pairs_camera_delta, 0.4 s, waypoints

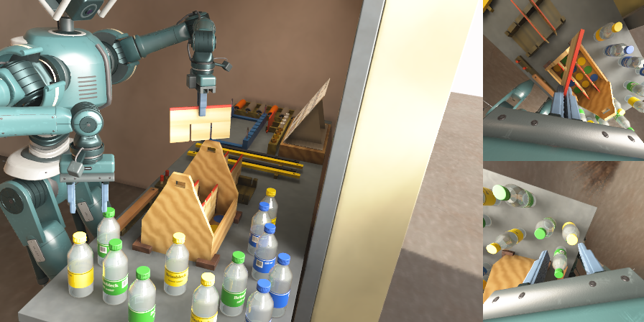R -346 103 997, -12 91 40, -96 1 -29, 56. L -121 -151 1339, -7 90 42, 37 41 -83, 3. Base. Camera 1539, 12 -91 -40

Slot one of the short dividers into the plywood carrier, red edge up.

R: position x=+0 y=+0 z=+0 rotation rx=+0.1 ry=+0.0 rz=+0.0 | L: position x=-20 y=+128 z=-71 rotation rx=-2.9 ry=+23.2 rz=+8.9 grip=-3 | base forward=+0 left=+0 turn_left=+0.0
